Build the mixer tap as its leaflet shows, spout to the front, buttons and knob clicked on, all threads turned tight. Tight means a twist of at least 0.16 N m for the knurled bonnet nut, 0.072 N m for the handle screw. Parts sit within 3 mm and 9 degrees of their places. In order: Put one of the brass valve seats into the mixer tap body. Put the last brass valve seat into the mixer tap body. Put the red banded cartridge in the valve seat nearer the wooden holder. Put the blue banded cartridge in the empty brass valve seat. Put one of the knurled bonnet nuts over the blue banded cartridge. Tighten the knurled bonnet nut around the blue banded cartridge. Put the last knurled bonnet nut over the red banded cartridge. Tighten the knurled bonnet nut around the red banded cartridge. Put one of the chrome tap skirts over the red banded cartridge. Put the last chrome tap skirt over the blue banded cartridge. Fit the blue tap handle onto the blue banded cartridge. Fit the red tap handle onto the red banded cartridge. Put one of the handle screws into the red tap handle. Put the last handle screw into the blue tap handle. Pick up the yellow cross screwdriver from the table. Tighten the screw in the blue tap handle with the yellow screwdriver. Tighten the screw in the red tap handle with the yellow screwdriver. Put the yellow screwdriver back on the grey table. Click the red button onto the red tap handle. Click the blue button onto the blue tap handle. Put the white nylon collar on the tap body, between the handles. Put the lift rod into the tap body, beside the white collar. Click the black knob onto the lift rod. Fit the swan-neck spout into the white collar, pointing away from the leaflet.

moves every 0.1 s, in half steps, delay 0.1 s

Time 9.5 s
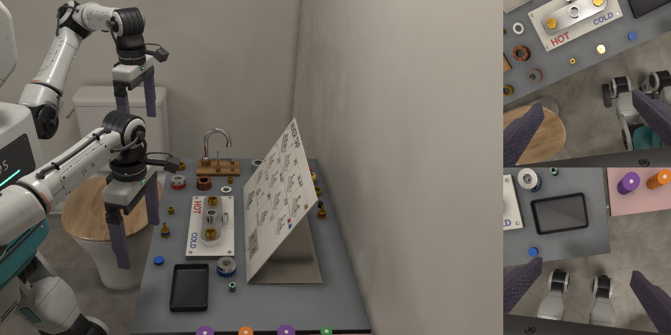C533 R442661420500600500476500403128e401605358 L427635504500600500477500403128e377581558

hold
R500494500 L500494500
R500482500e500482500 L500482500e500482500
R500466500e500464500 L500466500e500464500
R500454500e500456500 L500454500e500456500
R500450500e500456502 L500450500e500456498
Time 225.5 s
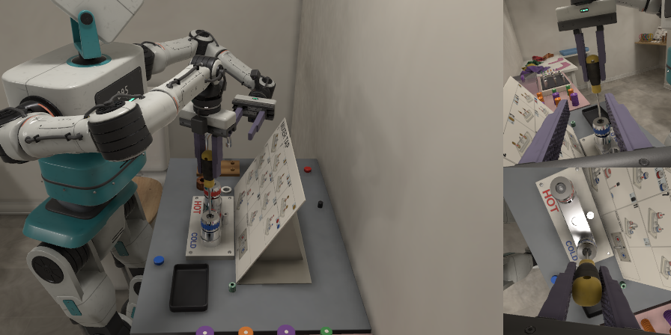C533 R474653477501600501583500444033e444587407 L491646517471513405404500529053e454616626

R500504496500618502500
R500504496500618502500e492474506
R500504496500618502500
R498504498500618502500
R498504498500618502500e490472508
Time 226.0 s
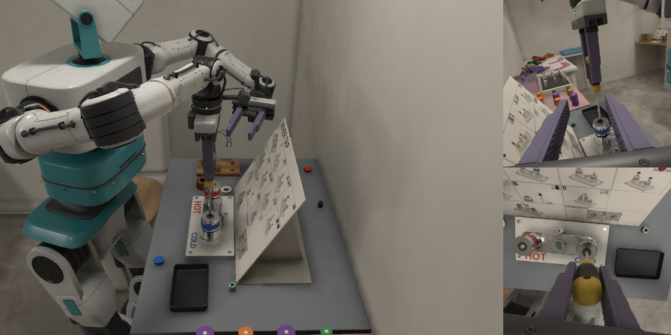C533 R474653476501600500487500401033e442581408 L491646517471513405404500529053e454616626

R496504498500616502500
R496504498500616502500
R496504498500618502500e488470510
R496504500500610502500e482456518
R498504500500568500500
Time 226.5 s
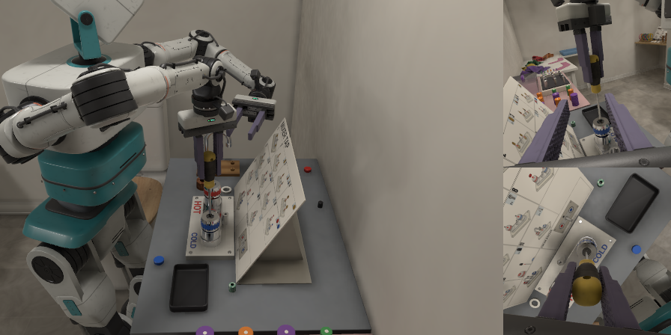C533 R474653475500600500406500466033e439574410 L491646517471513405404500529053e454616626

R498504502500524500500
hold
hold
R500496500
R500488500500492500500
R500486500500452500500
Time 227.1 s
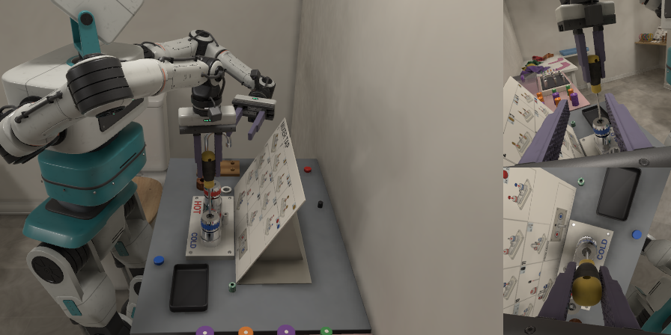C533 R473653475500600500401500485033e437570412 L491646517471513405404500529053e454616626

R502494502500408500500e510522490
R502500502500388500500
R502500502500384500500
R502500502500384500500e512528494
R502500502500384500500
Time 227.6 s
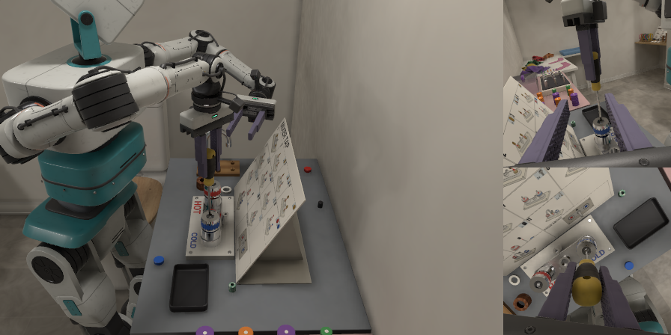C533 R474651476500600500441500419033e440576409 L491646517471513405404500529053e454616626

R500500502500384500500
R500500502498384500500e512524498
R498500502498384500500
R498500504500384500500
R498500502500384500500e508522498
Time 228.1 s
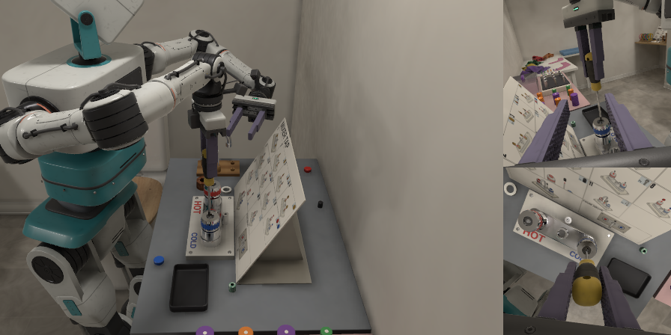C533 R474651476500600500545500411033e443583408 L491646517471513405404500529053e454616626

R498500500500384500500
R498500502500384500500
R498500500500384500500e504518496
R498500500500384498500
R496500500500384498500
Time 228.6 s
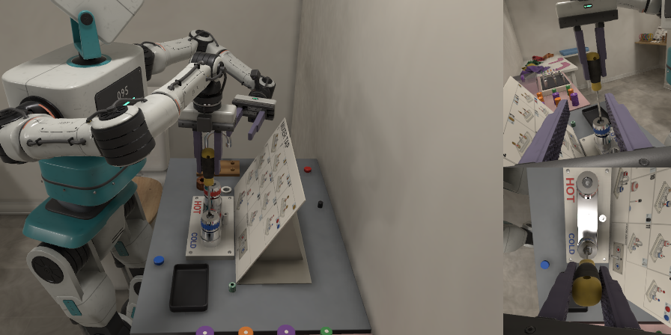C533 R473651477500600500600500500033e445589407 L491646517471513405404500529053e454616626

R496500500500384500500e504518498
R498500498500384500500
R500498498500384500500
R500500496500384500500e504516500
R500502498500384500500
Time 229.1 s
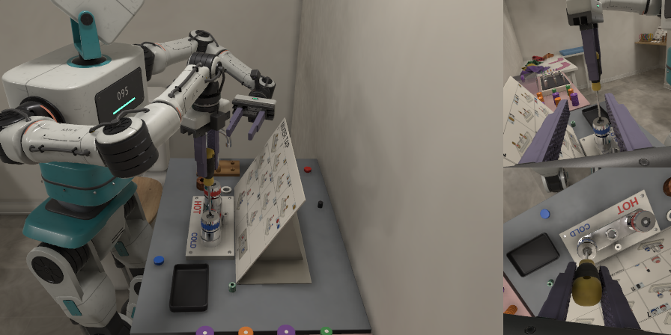C533 R473651476500600500546500589033e447595407 L491646517471513405404500529053e454616626

R500506498500392500500
R500510500500432500500
R500512500500484500500
R498508500500544500500
R500506502500592498500e496484498
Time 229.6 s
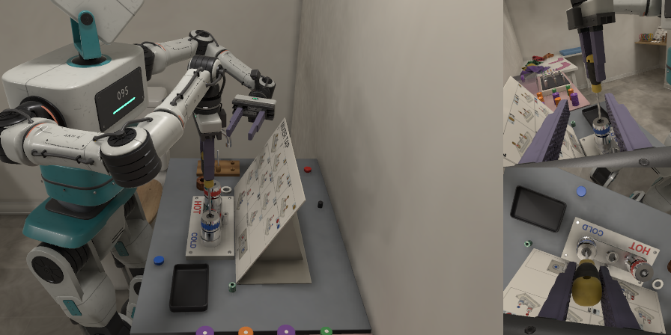C533 R473653476499600500476500597033e447599407 L491646517471513405404500529053e454616626

R502504502500614500500
R502504502500618500500
R502504500498618500500e496482500
R502504500498618500500
R502504500498620500500
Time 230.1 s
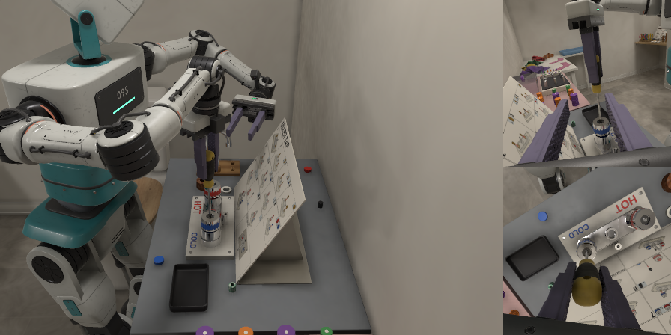C533 R473653477500600501568500574033e447595407 L491646517471513405404500529053e454616626

R504504498498620500500e496478504
R504504498498618502500
R502506496500618502500e494478502
R500506496498618500500
R500506496498620502500
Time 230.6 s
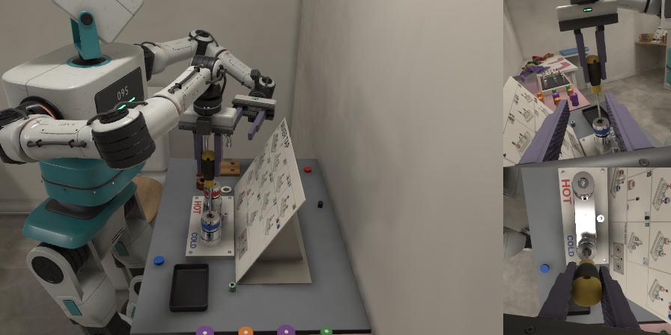C533 R474653477500600501596500473033e445590407 L491646517471513405404500529053e454616626

R502506496498620502500e494476506
R500506496498618502500
R498506496498618502500
R498506496500612502500e492476504
R498506496500572502500
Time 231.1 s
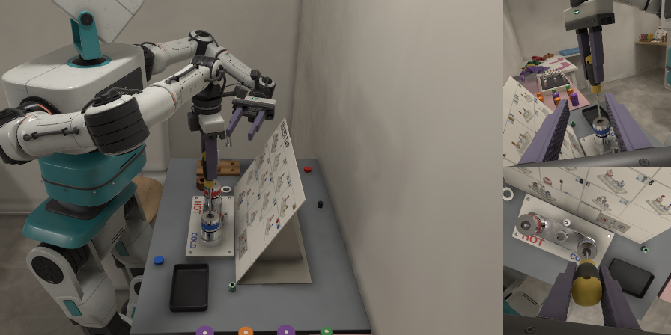C533 R474653477501600500520500402033e443584408 L491646517471513405404500529053e454616626

hold
hold
hold
R498502498500494502500
R498496500500484502500
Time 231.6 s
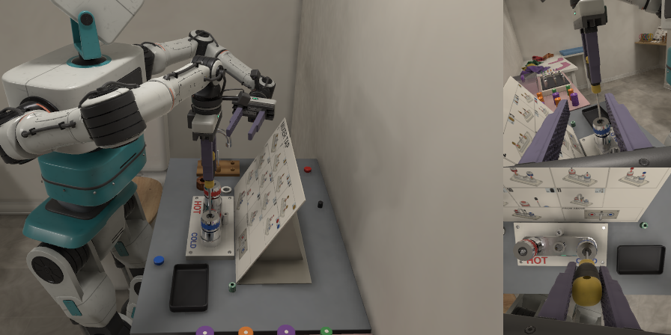C533 R474653476501600500490500401033e442581408 L491646517471513405404500529053e454616626

R498482500498484502500
R498468504498486502500
R500468514500466500500
R500480522500440500500
R498488530500422500500e514504522
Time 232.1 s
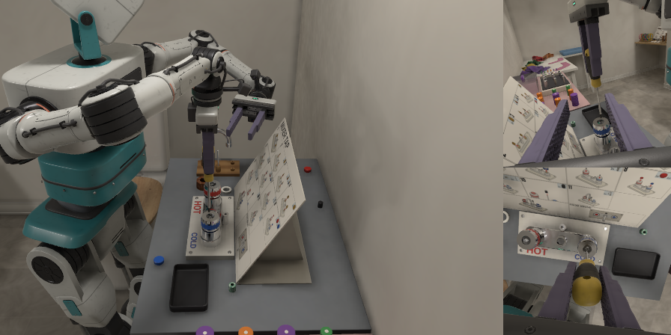C533 R474648477500600500509500400033e443581409 L491646517471513405404500529053e454616626

R498492534500414500500
R498494534500410500500
R498496534500410500500
R498496534500410500500
R498496534500410500500e514510526
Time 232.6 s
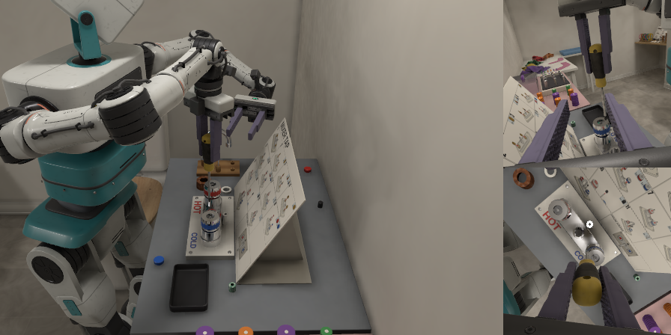C533 R473645486500600500578500437033e448584416 L491646517471513405404500529053e454616626

R498496534502410500500e512508526
R498498534502410498500e512512526
R498500534500410498500e512514528
R498498532500410500500e512512530
R496498532500410500500
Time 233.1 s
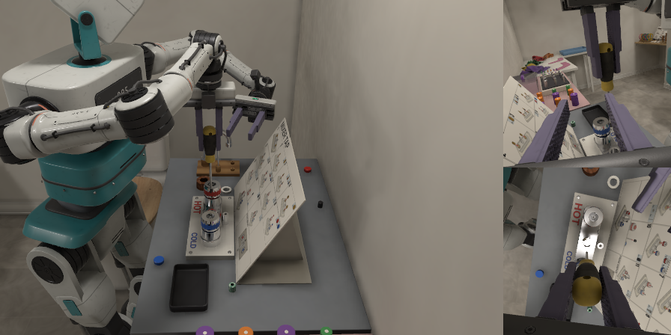C533 R473645495500600500598500518033e451588424 L491646517471513405404500529053e454616626

R498500534500410500500
R498502534500410500500
R498502534502410500500
R496504534502410498500e506508530
R498504534500410498500e500490528
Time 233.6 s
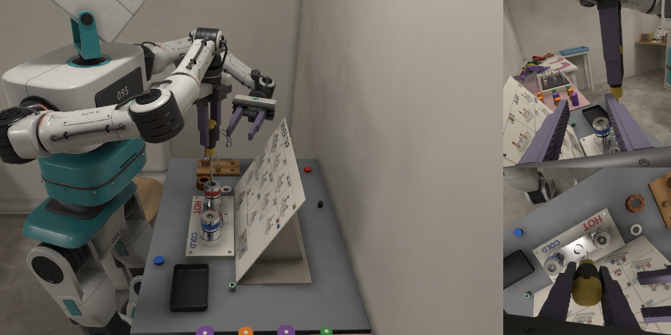C533 R472645505499600500551500586033e455592433 L491646517471513405404500529053e454616626

R498506532500414500500e498482528
R498508530500422500500
R498512522502440500500
R498510514502460500500
R500506506500480500500
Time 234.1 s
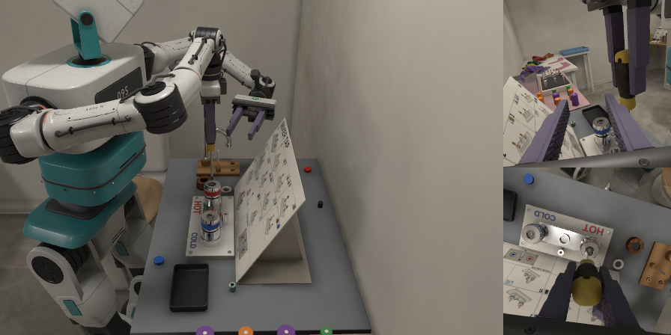C533 R471647513500600500480500598033e455592440 L491646517471513405404500529053e454616626

R500502502
R500500500500498500500
hold
hold
R500510500
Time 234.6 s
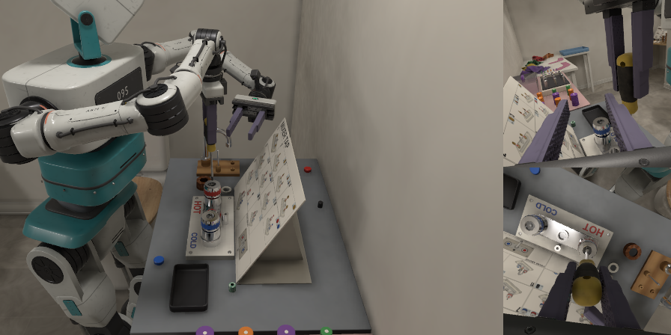C533 R471648513500600500470500595033e455593441 L491646517471513405404500529053e454616626

R500520502
R500522502
R500518500
R502510500
hold
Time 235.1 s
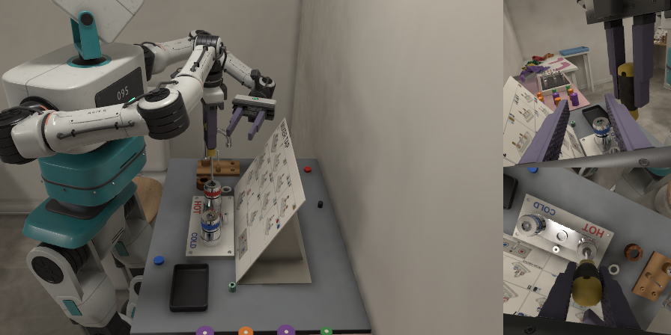C533 R471652514500600500470500595033e456595441 L491646517471513405404500529053e454616626

hold
hold
R500506500500548498500e498490498
R500506502500596498500
R502504502500614500500
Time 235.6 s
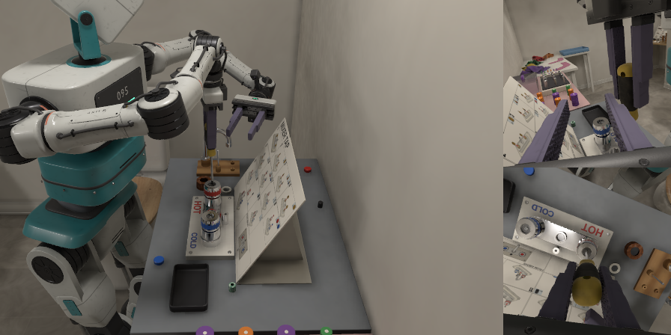C533 R471652514500600500484500599033e456594441 L491646517471513405404500529053e454616626

R502504502498614500500e496484504
R502504500498614500500
R502504500498614500500e494478502
R502504498498616500500
R502504498498616500500
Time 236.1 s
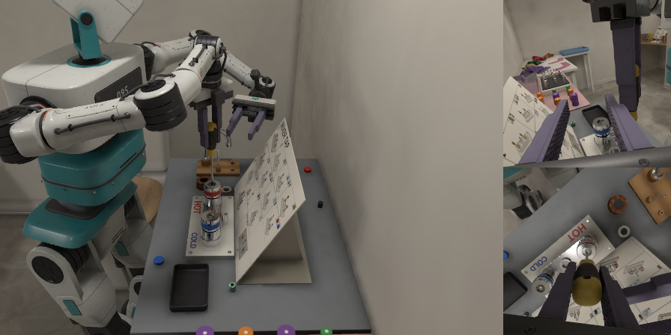C533 R472652515500600501578500562033e455590441 L491646517471513405404500529053e454616626

R502504498498614500500e494480504
R502504498498614502500
R502504498498614502500e492476506
R502504498498614502500
R500504496498614502500
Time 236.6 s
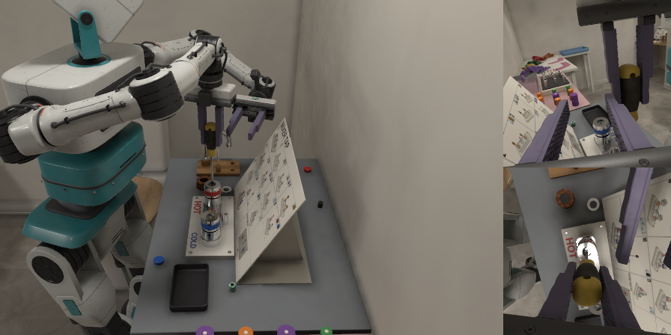C533 R472652515501600501592500461033e453584441 L491646517471513405404500529053e454616626

R500504496498614502500e488474506
R498504496498614502500
R498504496498616502500
R498504498498614502500e488474508
R498504498500614502500
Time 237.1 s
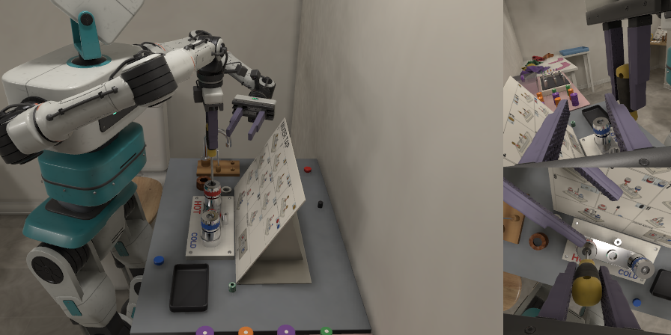C533 R473652514501600500509500400033e450578442 L491646517471513405404500529053e454616626

R496504498500614502500e484468510
R496504498500614502500
R496504500500614502500
R496504500500606500500e480470514
R498504500500566500500
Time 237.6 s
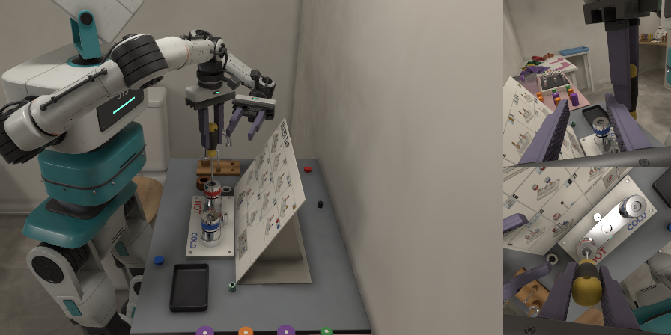C533 R473652513500600500417500444033e446570445 L491646517471513405404500529053e454616626

R498504500500524500500
hold
hold
R500494502
R500488502500492502500
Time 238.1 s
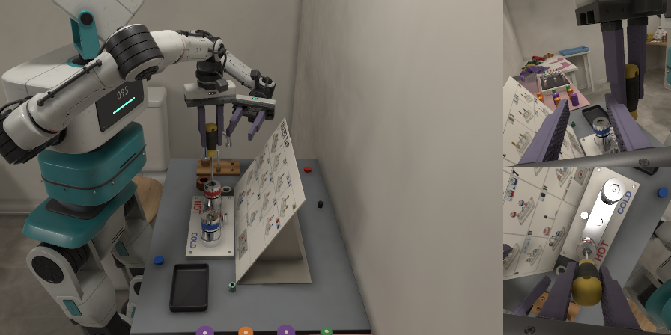C533 R472652513500600500404500471033e444567446 L491646517471513405404500529053e454616626

R500488502500452500500
R500494500500408500500e514522486
R502500500500388500500
R504500500500384500500e518530490
R502500502500384500500
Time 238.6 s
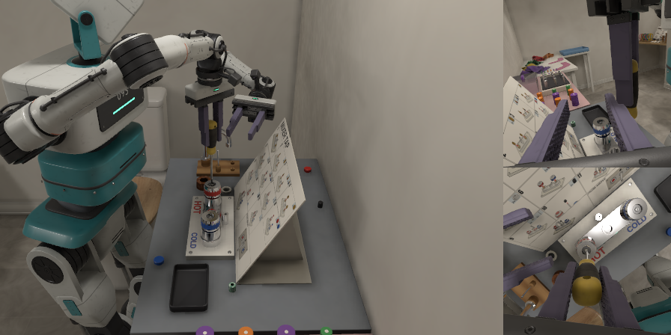C533 R472650513500600500436500423033e447571444 L491646517471513405404500529053e454616626

R500500504500384500500
R500500502500384500500e514528496
R500500502500384500500
R498500502500384500500
R498500502500384500500e510522500
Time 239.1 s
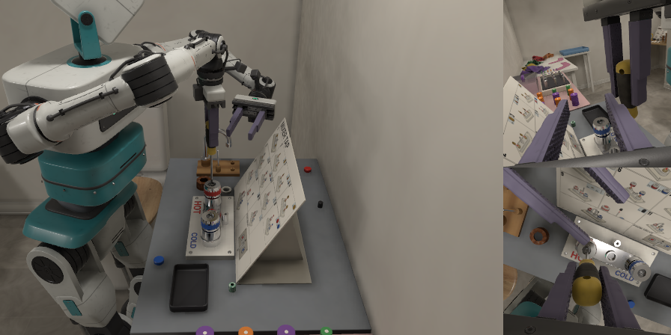C533 R473650514500600500539500408033e451579442 L491646517471513405404500529053e454616626

R498500502500384500500
R498500500500384498500
R496500500500384498500e508522500
R498500500500384500500
R498500500498384500500e506518504
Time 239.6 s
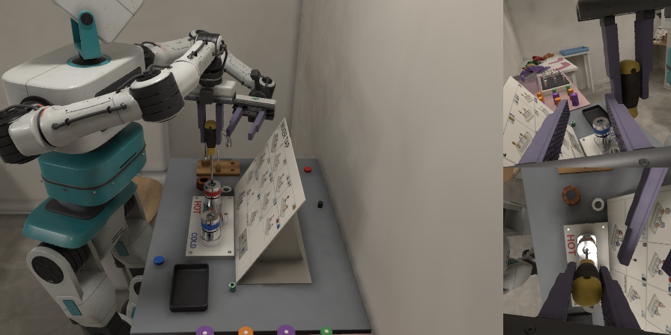C533 R472650514500600500600500493033e454586441 L491646517471513405404500529053e454616626

R498500500500384500500
R498500498500382500500e504514498
R498500498500382500500
R500498498500384498500
R498500500500384500500e504516500
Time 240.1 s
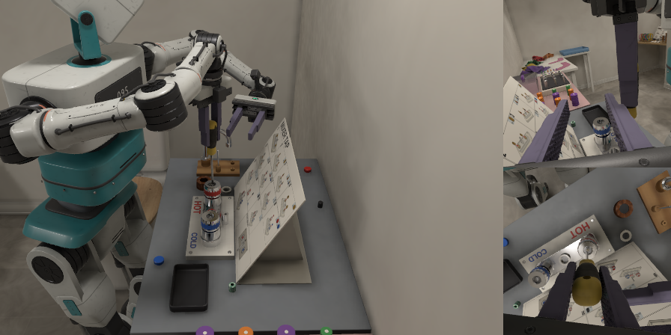C533 R472650514500600500551500586033e455591441 L491646517471513405404500529053e454616626

R500502498500384500500
R500506498500392500500
R500510498500432500500
R500512500500484500500e500502496
R500510500500546500500e498492498
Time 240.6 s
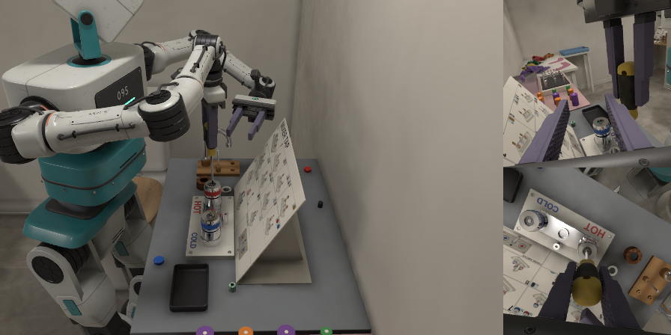C533 R472652514500600500461500592033e456596441 L491646517471513405404500529053e454616626

R502506500500594500500e498490500
R502506502500614500500
R502506502500618500500e496482500
R502506500498618500500
R502506500498618500500
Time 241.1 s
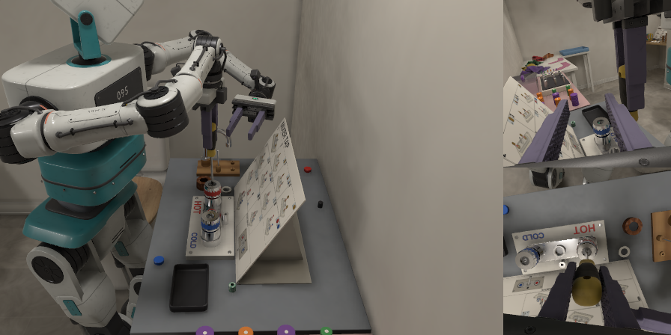C533 R471652514500600501536499593033e455593441 L491646517471513405404500529053e454616626

R502506500498620500500
R502506500498620500500e494480504
R502506498498618500500
R502506498498618502500
R502506498498618502500e494478506
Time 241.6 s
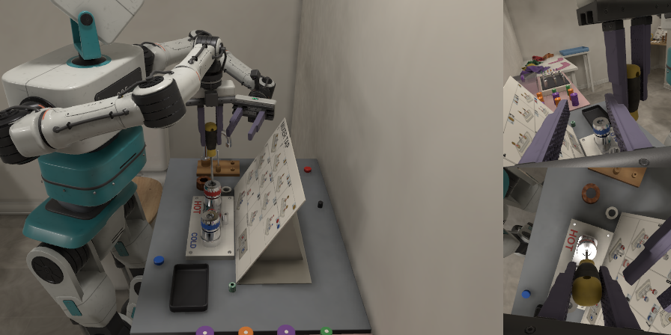C533 R472652515501600501599499510033e454588441 L491646517471513405404500529053e454616626

R502506498498618502500
R500506498498620502500
R500506496498620502500e490474506
R500506496498618502500
R498506496498618502500
